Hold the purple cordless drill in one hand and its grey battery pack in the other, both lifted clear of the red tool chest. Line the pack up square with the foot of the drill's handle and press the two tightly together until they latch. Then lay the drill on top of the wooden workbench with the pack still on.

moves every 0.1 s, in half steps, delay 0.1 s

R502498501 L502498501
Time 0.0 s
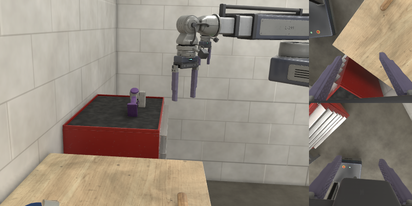C515 R581564756500600500575500566080e598502737 L527565512500600500425500434080e551502522

R500502500 L502500499
R500508500e500510500 L500508500e500510500
R500520500e500520500 L500518500e500520500
R502530501e500532500 L501530502e500532500
R502540501e500540500 L502540501e500540500
R502548501e500546500 L502548501e500546500
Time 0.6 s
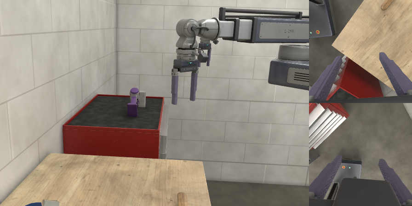C515 R581569756500600500575500566080e598508737 L527570512500600500425500434080e551508522

R500556500e500546500 L502554499e500546500
R500558500e500546500 L500558500e500546500
R500556500e500546500 L500556500e500546500
R502558501e500546500 L501558502e500546500
R502556501e500544500 L502556501e500544500
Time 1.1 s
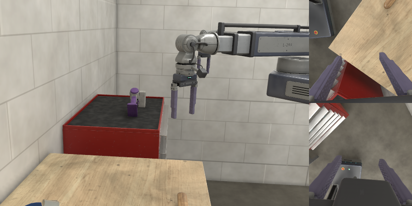C515 R581582756500600500575500566080e598521737 L527582512500600500425500434080e551521522

R502556501e500546500 L502556501e500546500
R500556500e500546500 L502554499e500546500
R500558500e500544500 L500558500e500544500
R502558499e500546500 L500558500e500546500
R502556501e500544500 L502556501e500544500
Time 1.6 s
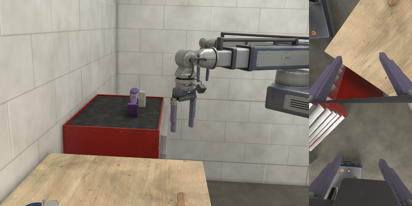C515 R581595756500600500575500566080e598533737 L527595512500600500425500434080e551533522

R502556501e500546500 L502556501e500546500
R501556502e500546500 L502556499e500546500
R500556500e500544500 L500556500e500544500
R500556500e500546500 L500556500e500546500
R502556499e500544500 L501554502e500544500
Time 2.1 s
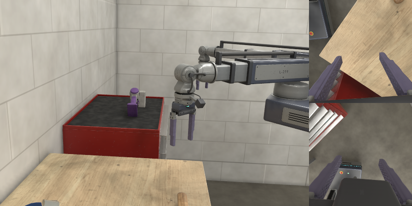C515 R581607756500600500575500566080e598546737 L527607512500600500425500434080e551546522

R502556499e500546500 L502556501e500546500
R502554501e500546500 L502554501e500546500
R501550502e500546500 L502548499e500546500
R501540502e500542500 L500540500e500542500
R500526500e500526500 L500524500e500526500
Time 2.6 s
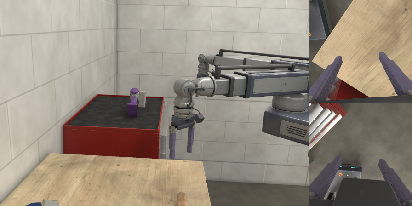C515 R581619756500600500575500566080e598558737 L528620512500600500425500434080e551558522

R502510499e500512500 L501510502e500512500
hold
hold
L502496499
hold
L500498500
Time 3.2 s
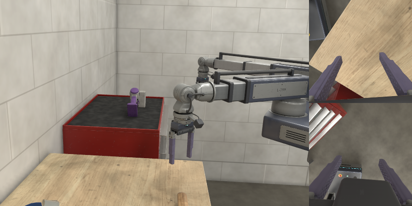C515 R581622756500600500575500566080e598559737 L528622512500600500425500434080e551559522

R497500497502490499500 L489498505494500502500
R492498492506476498500 L472498512485498504500
R484498488511460495500 L452494522476498509500
R481496483512448492500 L436488531468498513500
R478496479514440492500 L425482542466498518500
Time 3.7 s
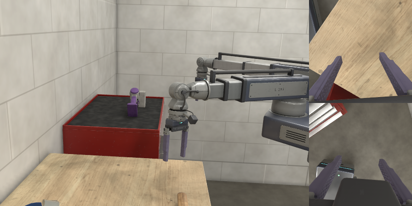C515 R578622753502600507555493583080e594559731 L518621516495599484426485434080e546559533

R478494479514438492500 L421476551467500524500
R478494479514440490500 L421470558470504527500
R478492479515440487500 L421464566473506528500
R478492479515442487500 L424462576475508530500
R478490479513444488500 L428458583480508533500
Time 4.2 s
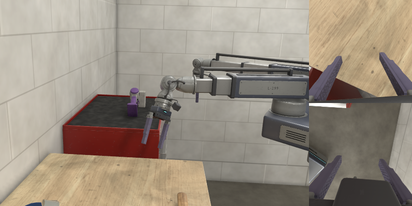C515 R571620747504597522501478597080e588559717 L497614533471587459432451445080e540559559

R479490479513446486500 L434454589483510534500
R480488481512446484500 L439452594485512533500
R480490481512450484500 L445454599488514532500
R481488483511452487500 L450454601492516531500
R482488480511454487500 L457454604494518531500
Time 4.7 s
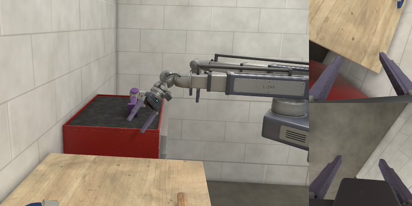C515 R566618742504594535453471583080e584559706 L481602558444568454445427459080e541559582

R482488482510456485500 L463452606496518530500
R482486482510458485500 L470452608497518528500
R482486482510458485500 L476454613499518527500
R484488482512460484500 L483454615499520527500
R484488482512460484500 L487454616501520527500
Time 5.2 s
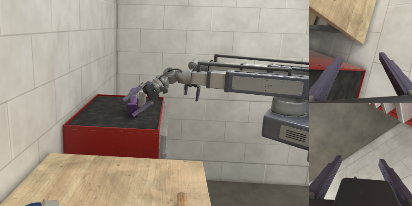C515 R561615737501589545421473556080e581559696 L473591587422550463460414469080e545559600

R484488482510462485500 L493456616503522524500
R485486483510464485500 L500456616504522522500
R485486483510464483500 L508458616504522522500
R484486482510466483500 L512458615505522519500
R484486482510466483500 L517460618505524519500
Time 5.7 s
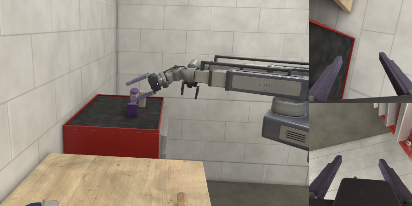C515 R556612733498585553404483524080e579559687 L473580618408533481472408473080e552559616

R486486481510466485500 L522460616505524519500
R486486481512468484500 L528462615507524519500
R487486483512470484500 L532464614507524517500
R487488485510472485500 L533470601506522513500
R490490486507478488500 L529476579505518511500
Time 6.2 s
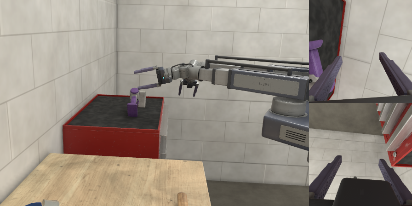C515 R552609728494580560400497494080e579559679 L480572648402520503480406472080e560559630

R493494491504488493500 L519484545504512507500
L509492516
L502496501
hold
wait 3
R504498501
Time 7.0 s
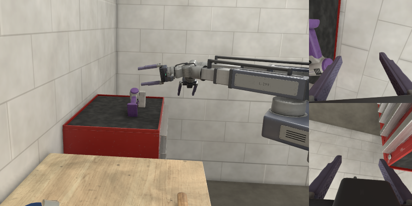C515 R551609727493579561401500489080e578559678 L482570653402517508482406472080e562559631

hold
hold
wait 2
R502506499e503510497 L502506499e502510499
R502518499e503522497 L502518499e502522499
R500534500e502534499 L502534499e500534500
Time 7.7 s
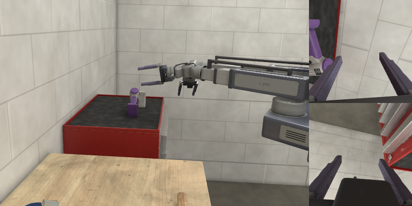C515 R552610727493579561401500489080e579561678 L482571653402517508482406472080e562561631

R500544500e501542502 L502544499e500542500
R502554499e502546506 L502554499e500546500
R502556499e502546506 L502556499e498546501
R502554499502498501500e501546504 L502554499e498546501
R502550499e502546501 L500548500e500546500
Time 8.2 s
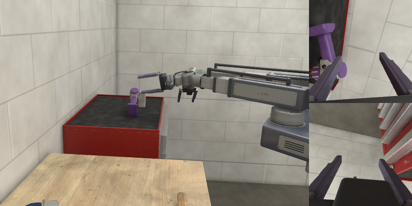C515 R552622727493580560401500489080e579573679 L482584653402518508480406472080e562573631

R502550499504500501500e501546502 L500548500499500504500e498546501
R500550500e498546501 L502546499e500546500
R500550500e498546501 L502546499e500546500
R502550499e500546500 L502546499e500546500
R502550499e500546500 L502548499e500546500
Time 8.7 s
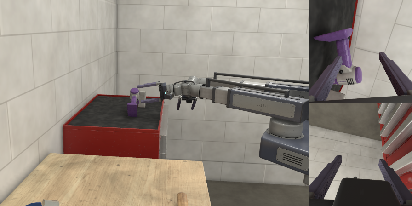C515 R552635727493580560401500488080e579586679 L482596653402518508481406472080e562586631

R500550500e500544500 L502548499e500544500
R500548500e500544500 L500546500e500544500
R502540499e501544496 L500538500e500544500
R502528499e502536493 L502526499e502536499
Re501518498 L502512499e502518499
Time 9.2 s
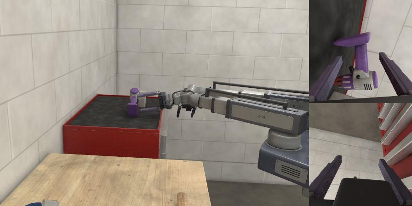C515 R552646727493579561401500489080e579598678 L482608653402517508482406472080e562598631

R500500500 Le500502500
hold
hold
L493498496
L483498490
L472498489
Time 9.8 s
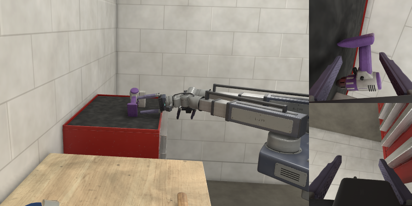C515 R552647727493579561401500488080e579598678 L481609653402517508482406472080e561598631

L467498493
L464498498500498500500
L463498500500498500482
L468498503
L474496503
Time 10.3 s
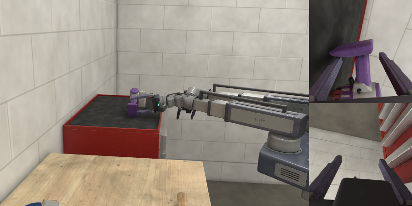C515 R552647727493579561401500488080e579598678 L472609651402517507482406472080e552598631

L486496502
hold
hold
L501498498500500500460
L502498499500500500460
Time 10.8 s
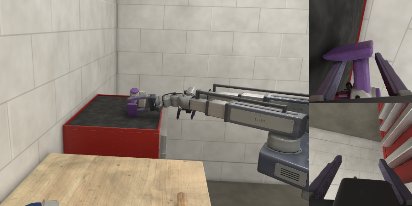C515 R552647727493579561401500488080e579598678 L469609652402517507482406472058e550598632

L502496499500500500460
L502496499500500500460
L502498499500500500465
hold
hold
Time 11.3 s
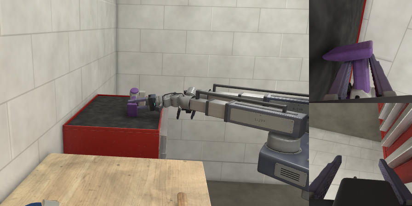C515 R552647727493579561401500488080e579598678 L469608652402516507482406472034e550598632

hold
hold
hold
L504500501
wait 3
R502494499 L502498501
R502488499e500490500 L502490501e501490498
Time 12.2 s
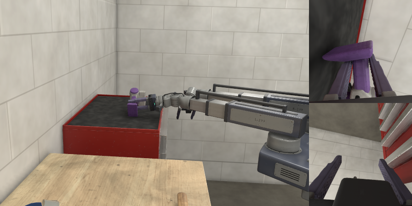C515 R552647727493579561401500488080e579598678 L469608652402516507482406472034e550598632

R502478499e500482500 L504480501e501482498
R502468501e500470500 L504470499e501470498
R502456499e500462500 L504458499e501462498
R502448499e499456498 L504446499e501456498
R502440499e500454494 L504438499506500500500e501454498
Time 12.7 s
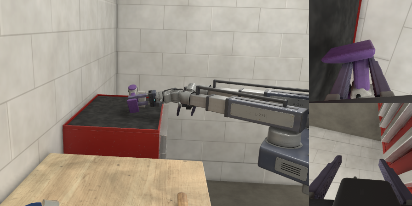C515 R551639727493579561401500488080e579590678 L469600652402517507482405474031e550590632

R504438499e502454493 L504434499e501454498
R504442499e501456496 L502440499e501456498
R502442499e499456498 L502442499e500456500
R502444499e499456498 L502444499e500456500
R502444499e500454500 L504444499e501454498
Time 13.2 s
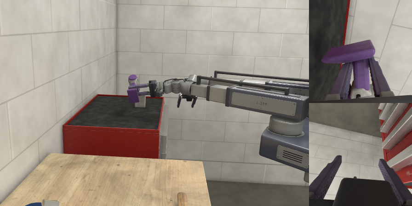C515 R552626727493578563401500488080e579577677 L469587652401515507483405472030e550577632

R502446499e500454500 L504444499e502454499
R502442499e499456498 L504442499505500496500e502456499
R504442499e501456498 L504442499e502456499
R504444499e501454498 L504444499e500454500
R502446499e500454500 L502444499e500454500
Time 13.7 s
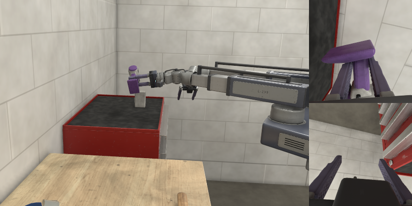C515 R552613727493578563401500488080e579564677 L469574652401515507483406472030e551564632

R502444499e500454500 L502442499e500454500
R502442499e499454498 L504442499e500454500
R504444499e501454498 L504444499e502454499
R504446499e500456500 L504446501e500456500
R502444499e500454500 L504444501e500454500
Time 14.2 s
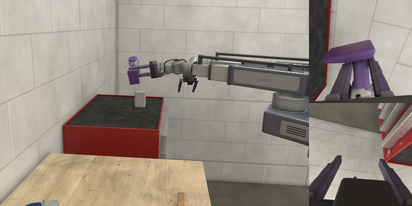C515 R552601727493578562401500488080e579552677 L469562652401515507483406472030e550552632

R502444499e499456498 L504442499e502456499
R502446499e500456500 L504446499e499456498
R504454499e499456504 L504454499e500456500
R504464501e500462506 L502464499e498462501
R504478501e499478504 L502476499e498478501
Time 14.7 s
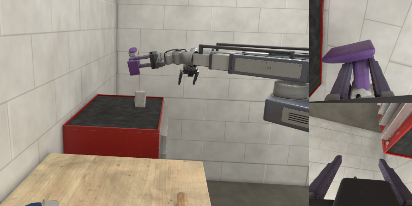C515 R552590727493579561401500489080e579540678 L469551652402517507482406472030e550540632

L504488499
R502496499
hold
hold
R502496499 L502494499506500500500
R493496498 L495502497515498496500
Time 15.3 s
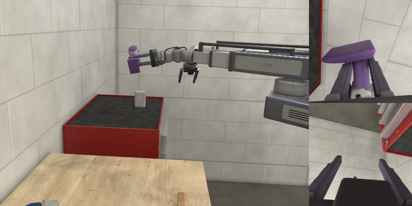C515 R551589727493579561401500488080e579539678 L469550652402517507482406471030e550539632

R480496495500498500500 L488512493528494490500
R467498493500496500500 L481524491543490484500
R458498491500496500500 L477532492552488479500
R456496490500496500500 L475534492556486478500
R456496490 L475532492556486478500
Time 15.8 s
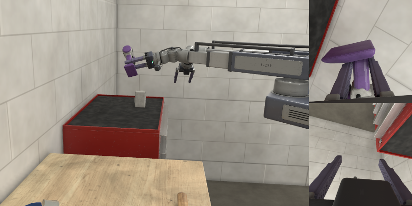C515 R542589725492579561401500486080e571539677 L463558650405529506473426438030e543539631

R457496489500496500500 L477530494558484477500
R455496488 L481528497559484479500
R457496487501496502500 L481526499557484480500
R457498487501496502500 L481526499555482480500
R457498487500496500500 L482522501555482480500
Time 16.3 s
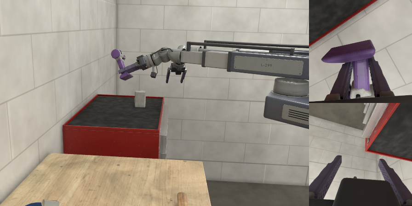C515 R531589723490579561401500483080e562539676 L457566649410543510474467409030e535539630

R457496487500496500500 L482520503553482481500
R456496485500496500500 L482516503555482480500
R456496485501496502500 L483514505554480478500
R456496485501496502500 L483512505552480479500
R456496483500496500500 L483508507550480480500
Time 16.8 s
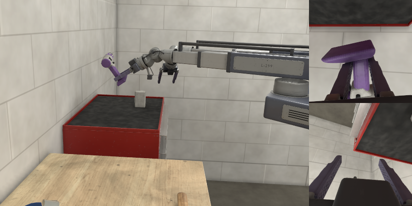C515 R517589719487579560402500479080e549539673 L450574650419555518493523403030e523539627

R458496483500496500500 L483506507551478481500
R458496483 L483504507551478481500
R458496483501496502500 L484502509549480482500
R458496483 L483498507545480483500
R459496480500496500500 L483496507545478483500
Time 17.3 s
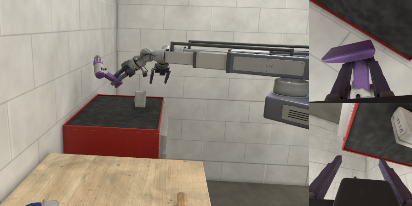C515 R505589714485579560403500476080e538539669 L444578653426561529521562424030e513539623

R459496480500496500500 L484494509546478481500
R459496480500496500500 L481492507546478481500
R457496479500496500500 L479488508546478481500
R457496479500496500500 L479486508546478481500
R459496478501496502500 L479484506546478479500
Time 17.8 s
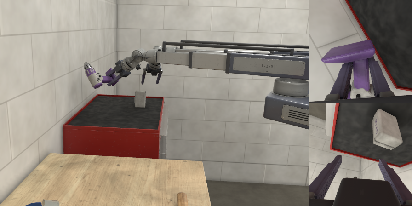C515 R492589709484579559404501473080e527539665 L438578655432561542549580465030e504539619

R459496478501496502500 L479482506544478479500
R461496478 L481478505544480479500
R465496481500496500500 L482478503539482483500
R475496484 L485482500527486486500
R487494491 L494486502515492494500
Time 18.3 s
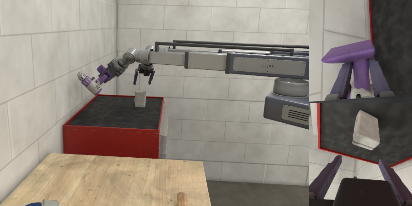C515 R482589704482579559405501470080e518539661 L432575657436556553568573505030e496539615

hold
R504494499
hold
hold
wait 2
R506494500
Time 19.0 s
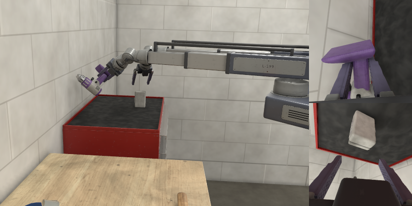C515 R481589703482579559405500470080e518539661 L431574657436555554569572508030e496539614

hold
hold
hold
R503496495
R502496491498502501500
R502496491
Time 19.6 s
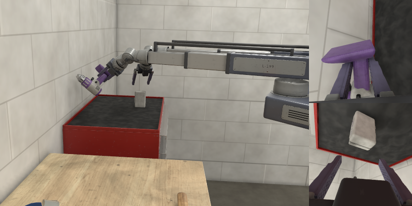C515 R481589702482579559405500470080e518539660 L431574657436555554569572508030e496539614

hold
hold
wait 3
R504504499e500508500 L503504497e498508499
R504518499e500524500 L503518497e499524498
R504536501e501538502 L504534499e498538501
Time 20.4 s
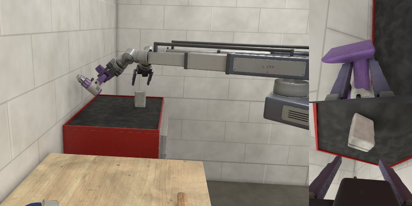C515 R481591702482579558404500470080e517541660 L431576657436555554569572508030e495541614

R504548501e499544504 L506548498e498544501
R504554501e498546507 L506554498497500503500e497546503
R504552499e497544505 L504550499e497544503
R504550499e499546502 L504548499e496546501
R504546499505500503500e500544500 L504544499499500504500e498544501
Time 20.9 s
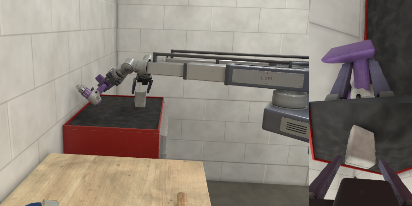C515 R481605702482580557404500470080e517554661 L431590657437557553570571507030e495554615

R502542499e501544498 L506540498e501544498
R502532499e500542494 L506528498e505542496
Re500524494 L504512499e501524498
hold
hold
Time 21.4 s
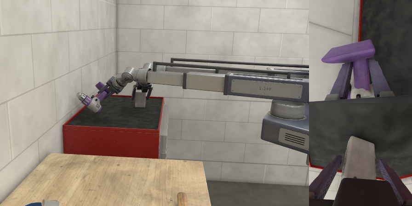C515 R481612702482579559404500470080e518562660 L431597657437555554569572508030e495562614

L506492498
hold
R504496499500500500460
R504496499500500500460
R504496501500500500460
R504496501500500500460
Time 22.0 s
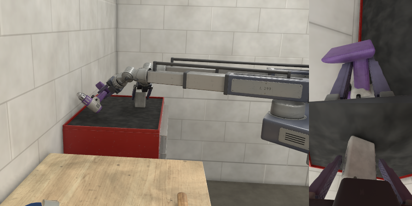C515 R481612702482579559404500470069e517562660 L431597657436556554569572508030e495562614

R504496501500500500460
R504496499500500500490
R504496499500500500490
R504496499500500500490
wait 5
R504492499 L503490497
R504482499e500488500 L503480497e499488498
R504466501e500472500 L504464499e501472498
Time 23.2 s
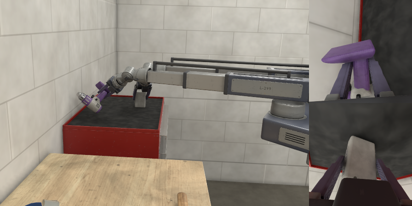C515 R481611702482579558404500470068e517561660 L431596657437556554569572508030e495561614

R504450501e501460498 L506448498e502460499
R504436499e502454493 L506436498e505454496
R504430499501500502500e503454489 L506432498e505454496
R504436499e502454493 L504436499e503454497
R504440499e499454496 L503440497e501454498
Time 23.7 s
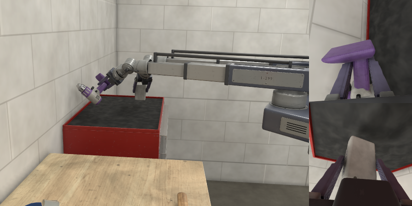C515 R481598702481578560404500470068e518549659 L431583657436554554568573509030e496549614

R504442499e498454499 L504442499e499454498
R504442499e499454498 L506442498e502454499
R504446499e498454501 L506448498e500454500
R504460501e497462505 L506462498e496462501
Re497482505 L504478499
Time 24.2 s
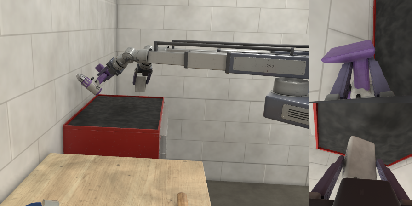C515 R481587702482579559404500470068e518537660 L431572657436555554569572508030e495537614

hold
hold
hold
hold
R509502495491508507500 L517498501499500498500
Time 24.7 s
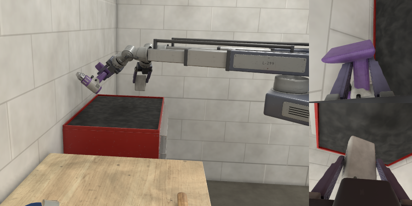C515 R481586702482579558404500470068e518536660 L431572657436556554569572508030e495536614

R512514490481518514500 L529506506500500492500
R515522487470530519500 L541514511500500485500
R517526485463538523500 L547518514501502481500
R514524482459540524500 L554520514500502479500
R512520478459540524500 L555518511498502480500
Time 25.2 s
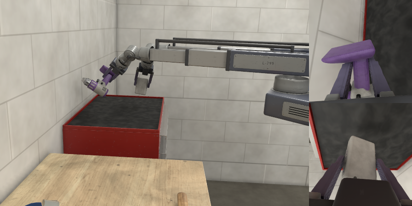C515 R483593699481590540402479500068e520536667 L441577660447564556580559509030e498536616

R512516476458542522500 L557518509498500478500
R510512476457544518500 L555518505496500478500
R508508477459544516500 L555518503496502478500
R508504477459544516500 L554516501496502478500
R506498476458542514500 L556516499495500481500
